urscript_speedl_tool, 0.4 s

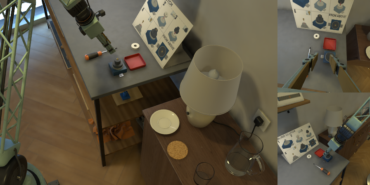R -114 1113 1196, 39 90 21, 43 2 -90, 54. Camera 1266, 3 78 62, 100 -4 0

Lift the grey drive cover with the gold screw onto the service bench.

speedl(in_tool([0.028, 0.048, 0.027, -0.04, -0.50, 0.04]), a=5)
rq_move(177)
